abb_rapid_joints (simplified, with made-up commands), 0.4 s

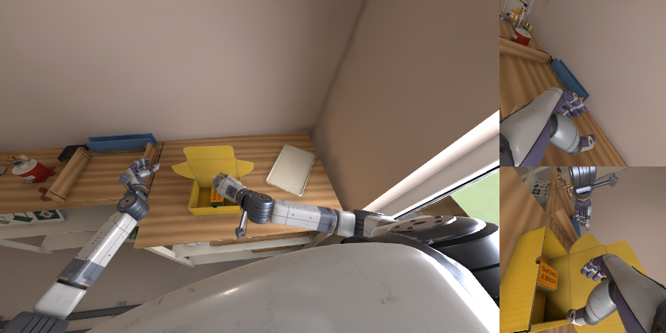R joints 14 33 -60 119 -21 -48 20, 470 -38 146, 63 -9 -77, 52 78 34, 71, tips 15 4 124, 21 89 126, 4 90 125, -13 90 122, -27 90 109. L joints 18 37 -39 89 -40 -31 166, 666 243 181, 77 -58 -26, -60 -80 0, 44, tips 15 -17 125, 21 -76 125, 4 -76 126, -13 -77 121, -27 -79 109. Torso joints 856. Base. Head -18 53. Camera 120 -23 739, 57 -18 -80, -30 -95 0
T_ROB_R: MoveAbsJ [14.4,33.0,-59.6,118.6,-20.6,-47.8,19.7], v10, fine, tool0;
T_ROB_R: g_MoveTo 70.9;
T_ROB_R: Set_thumb [14.5,3.7,124.4];
T_ROB_R: Set_index [20.9,89.4,125.7];
T_ROB_R: Set_middle [4.3,89.8,125.5];
T_ROB_R: Set_ring [-12.5,89.8,122.1];
T_ROB_R: Set_little [-27.0,89.6,109.0];
T_ROB_L: MoveAbsJ [17.8,37.1,-39.0,89.0,-39.8,-30.6,166.1], v10, fine, tool0;
T_ROB_L: g_MoveTo 44.0;
T_ROB_L: Set_thumb [14.7,-17.2,124.5];
T_ROB_L: Set_index [21.1,-76.0,125.5];
T_ROB_L: Set_middle [3.5,-76.3,125.7];
T_ROB_L: Set_ring [-13.0,-77.0,121.4];
T_ROB_L: Set_little [-27.3,-79.1,108.7];
Set_torso [856.2];
Set_base [0.0,0.0,0.0];
Set_head [-17.7,53.1];

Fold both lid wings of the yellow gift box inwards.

T_ROB_R: MoveAbsJ [-17.2,27.1,-34.0,118.1,-69.3,-30.0,69.9], v400, fine, tool0;
T_ROB_R: g_MoveTo 71.1;
T_ROB_R: Set_thumb [14.6,3.8,124.4];
T_ROB_R: Set_index [20.9,89.3,125.7];
T_ROB_R: Set_middle [4.4,90.0,125.5];
T_ROB_R: Set_ring [-12.5,90.0,122.1];
T_ROB_R: Set_little [-27.2,91.6,108.0];
T_ROB_L: MoveAbsJ [17.8,37.0,-39.0,89.0,-39.8,-30.6,166.1], v10, fine, tool0;
T_ROB_L: g_MoveTo 44.3;
T_ROB_L: Set_thumb [14.7,-16.7,125.0];
T_ROB_L: Set_index [21.1,-75.9,125.4];
T_ROB_L: Set_middle [3.5,-76.4,125.7];
T_ROB_L: Set_ring [-13.0,-76.4,121.8];
